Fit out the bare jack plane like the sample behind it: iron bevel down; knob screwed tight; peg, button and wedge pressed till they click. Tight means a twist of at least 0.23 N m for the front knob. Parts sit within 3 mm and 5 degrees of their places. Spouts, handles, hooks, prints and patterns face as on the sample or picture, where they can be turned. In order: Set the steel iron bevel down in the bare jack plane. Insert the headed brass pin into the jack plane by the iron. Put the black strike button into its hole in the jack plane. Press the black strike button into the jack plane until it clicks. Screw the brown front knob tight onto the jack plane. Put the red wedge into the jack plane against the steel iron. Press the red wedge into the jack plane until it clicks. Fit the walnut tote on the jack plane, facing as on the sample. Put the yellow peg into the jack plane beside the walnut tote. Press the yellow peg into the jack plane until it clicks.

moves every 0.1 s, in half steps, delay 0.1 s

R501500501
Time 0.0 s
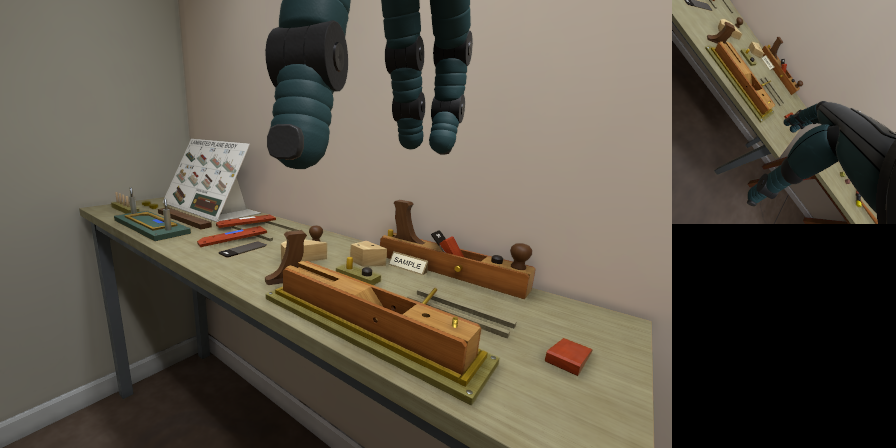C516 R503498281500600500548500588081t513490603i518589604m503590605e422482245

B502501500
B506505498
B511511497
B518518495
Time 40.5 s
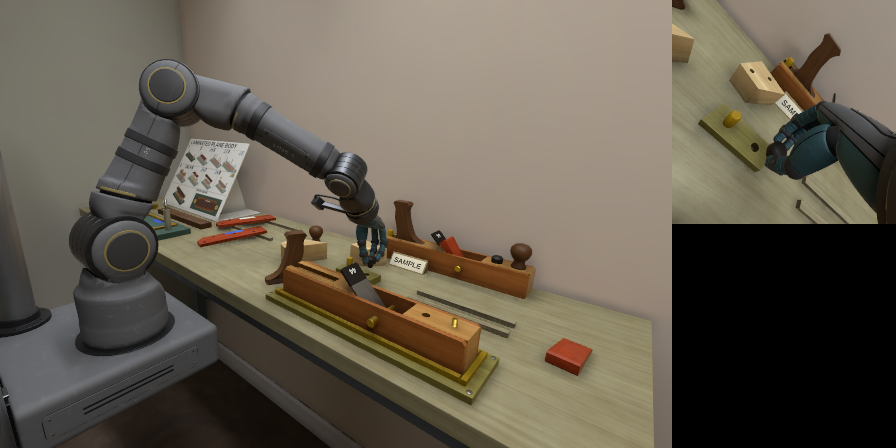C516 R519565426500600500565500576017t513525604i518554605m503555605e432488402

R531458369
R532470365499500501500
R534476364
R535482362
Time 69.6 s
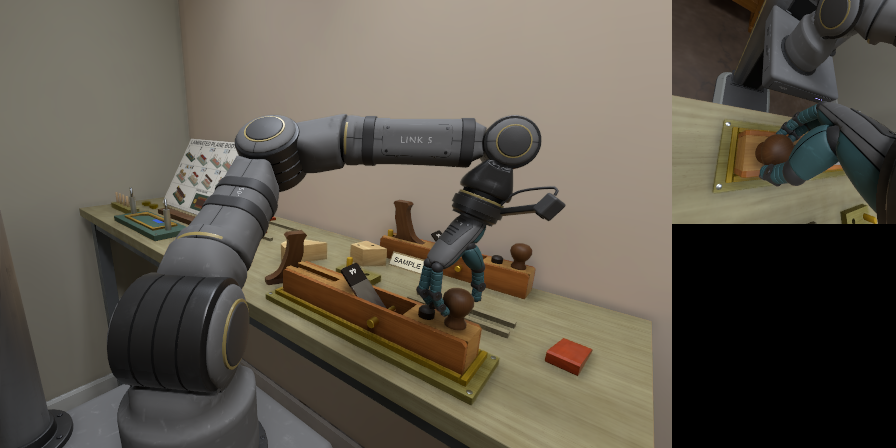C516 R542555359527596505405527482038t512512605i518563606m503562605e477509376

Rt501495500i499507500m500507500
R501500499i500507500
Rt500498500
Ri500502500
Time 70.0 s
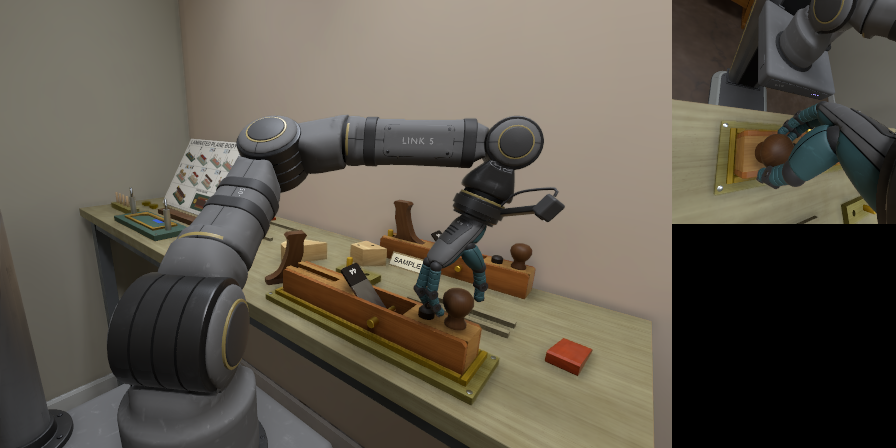C516 R542555359527596504405527485048t513508605i518569606m503569605e477509376

Rt500501500
R501500499
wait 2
R503498497500476500500
R503498497500448500500
R504498496500408500500
R504500496500380500500
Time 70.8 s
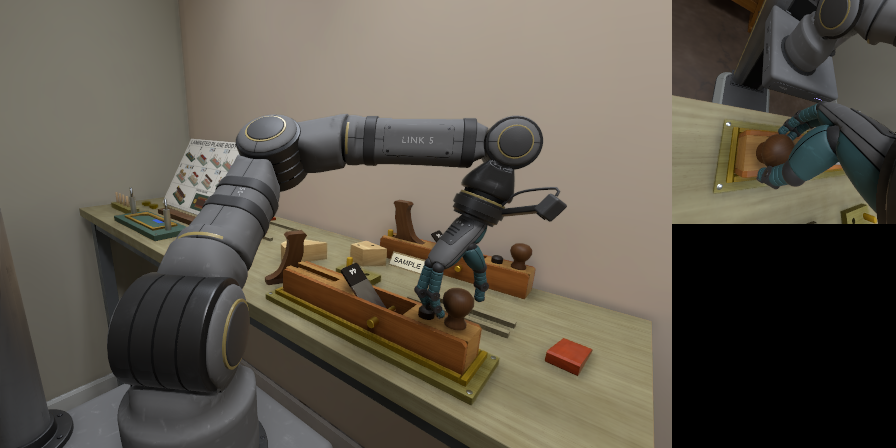C516 R542555359526596507407527476048t513509605i518570606m503570605e477508376

R506500497500360500500
R507498496500350500500
R507498499500348500500
R508498500500346500500
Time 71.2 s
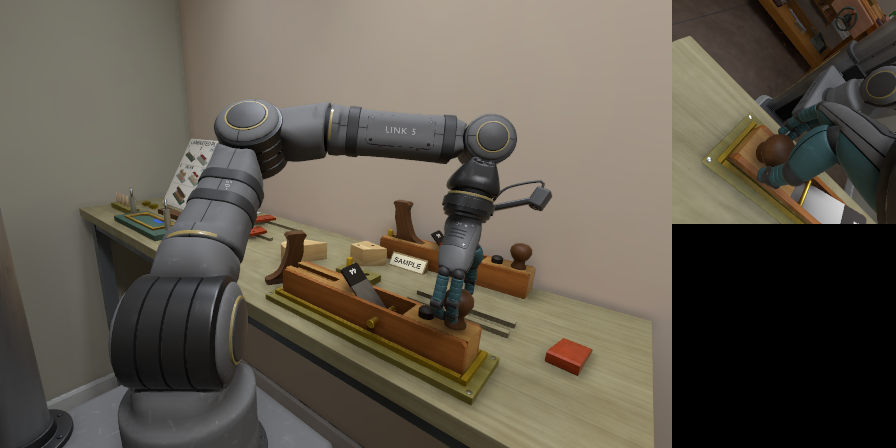C516 R543555359516596523445528421048t513509605i518570606m503570605e469503373

R507500502499348499500
R508500503499348499500
R507500504499348499500
R505500506500348500500
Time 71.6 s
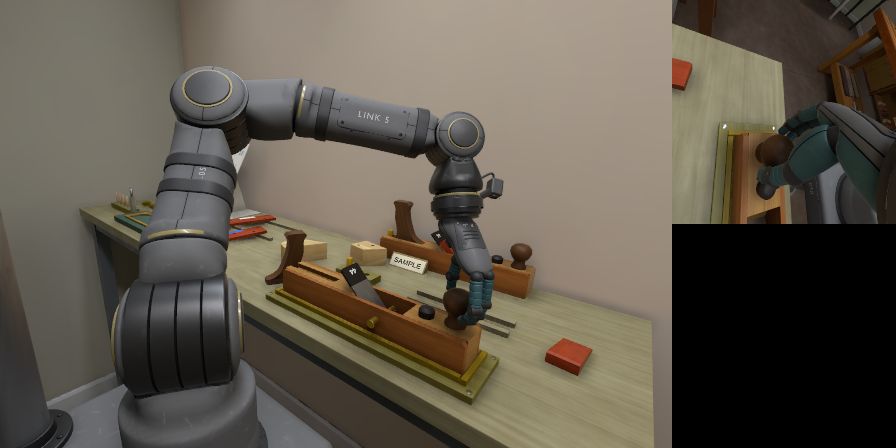C516 R543555359493596527524528407048t513509605i518570606m503570605e460495364

R504500507500348500500
R503502506500348500500
R501502507500348500500
R501502507500346500500
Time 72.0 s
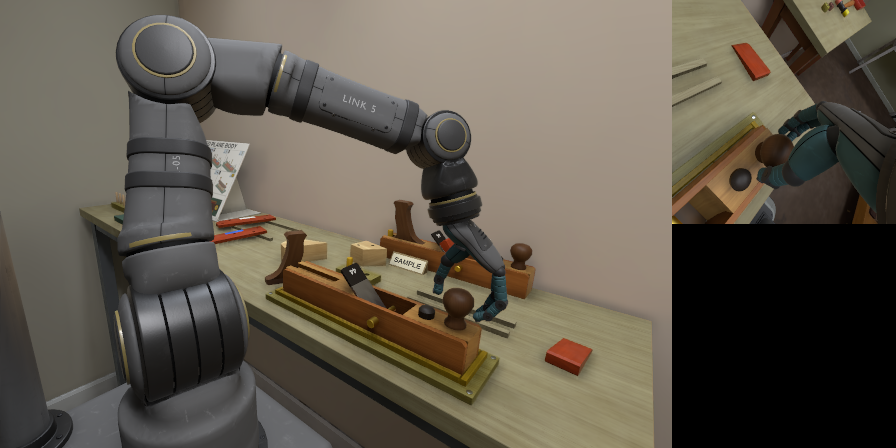C516 R543555360476596513586528456048t513509605i518570606m503570605e456486347

R498502507499346499500e523484446
R497502506499346499500e529490464
R496502504499348499500e539494474
R496500504500348500500
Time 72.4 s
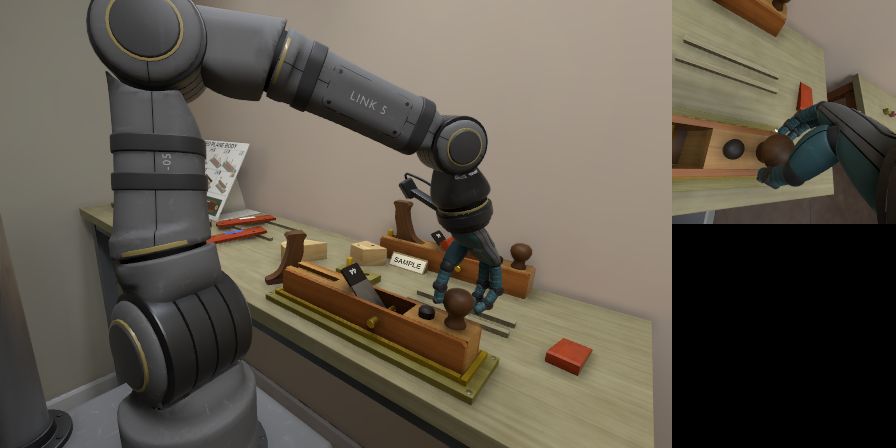C516 R543555360474596490589528536048t513509605i518570606m503570605e459482336

R497498503500346500500
R496498501500346500500
R496500498501346499500
R494500497500346500500
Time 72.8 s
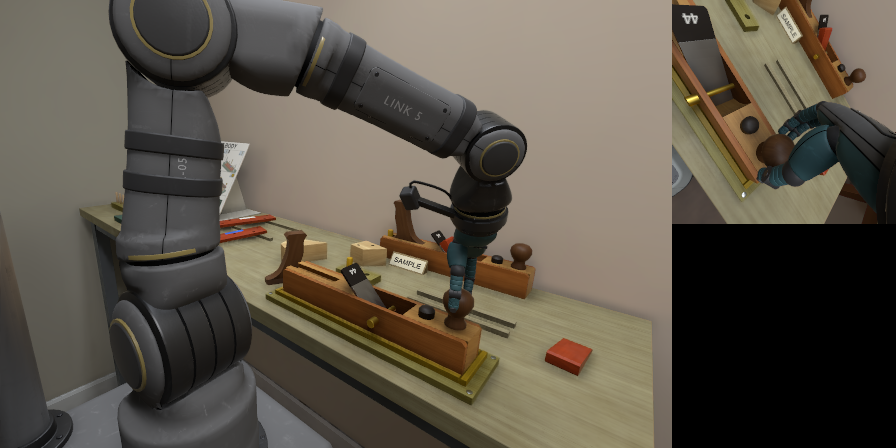C516 R542555360493596473523528593048t513509605i518570606m503570605e471482327

R496500496501346501500
R496498496500346500500
R497500494501348501500e578528457
R499500493500348500500
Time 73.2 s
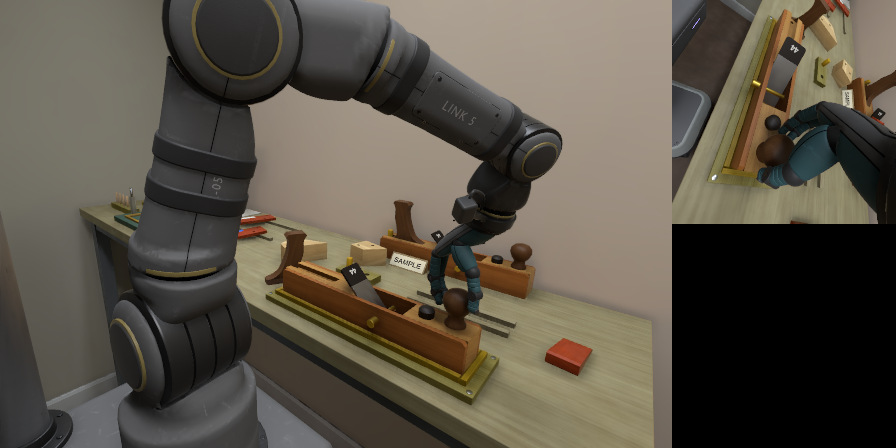C516 R542555359513596476453528584048t513509605i518570606m503570605e482484320

R500500494500348500500
R502500493500348500500e550524489
R503500494500348500500
R503500494500352500500t500502500i500498500m500497500e525512501
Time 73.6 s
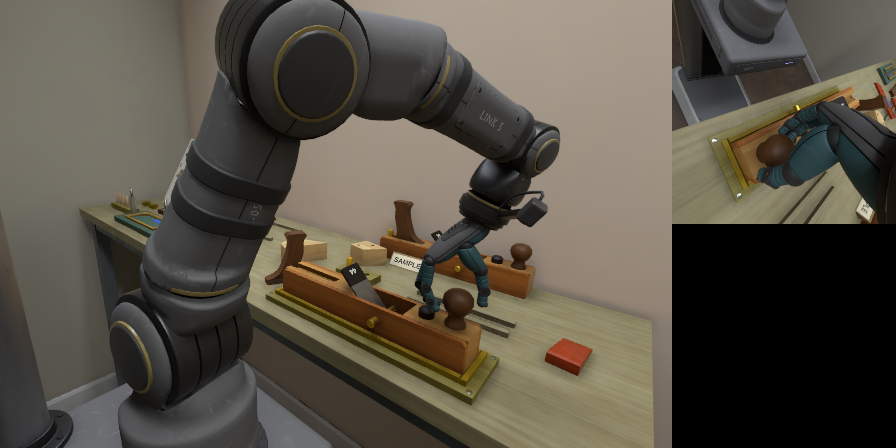C516 R542555359527596495406528520048t513509605i518570606m503570605e492488315

R504500496499372501500t500508500i500493500m500491500
R503500497499402501500t500512500i500489500m500488500e525518480
R503498500500460500500i500489500m500495500e526520473
R499498501500518500500t499498500i500493500
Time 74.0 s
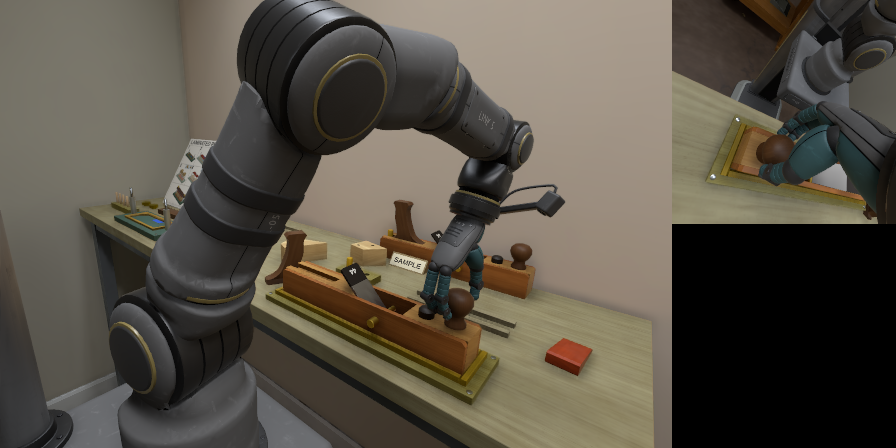C516 R542555359523596514418527450037t514514605i518564606m503563606e496491315

R497500503500578500500t499504499i500497499m501497499
R497500506500618500500t500511498i500493498m501494498
R498500507500642500500t501515497i500493498e473484503
R500498508500652500500
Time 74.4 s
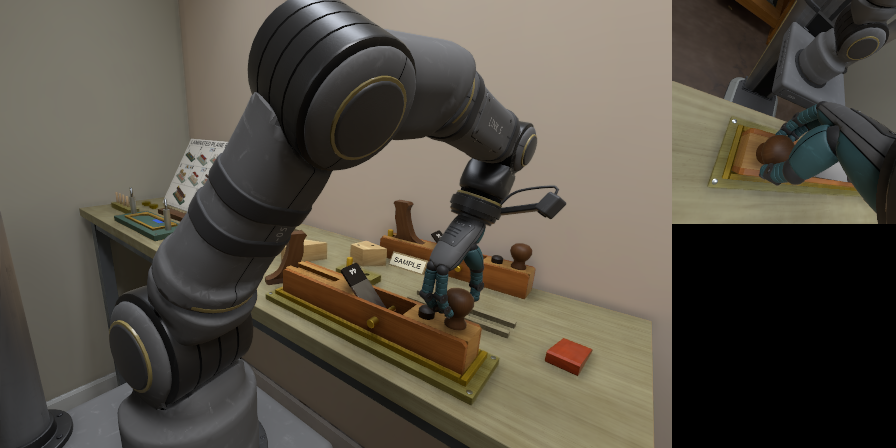C516 R542556359526596508408527472035t513513605i518561606m504562606e498492311

R500498508500654500500t502515497i499492498m500494498
R500498508500654500500i499491498m500493498e436466519
R503498509500652500500
R504498507500652500500t502516497i499490498
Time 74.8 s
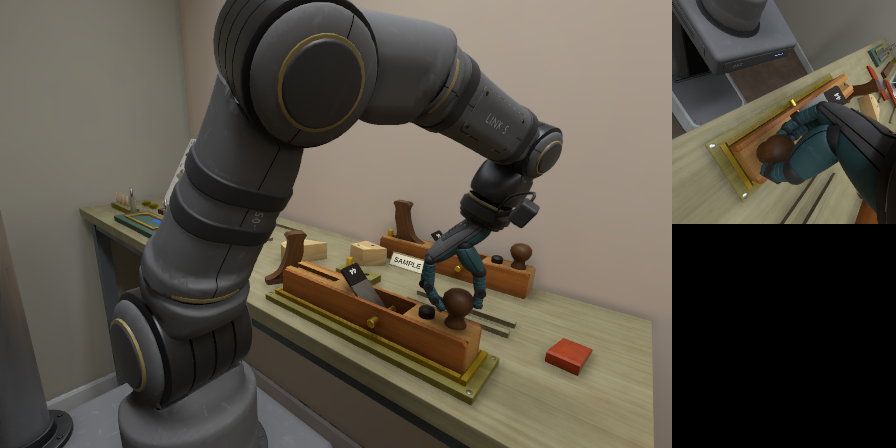C516 R542556359523596485418528550034t513515604i518561605m503562605e491488312

R505498506500652500500t502517496m500492498
R507498504500652500500i499489497
R508498503500652500500t502518496e402484609
R510498502500652500500t502518496i499488497e404496617
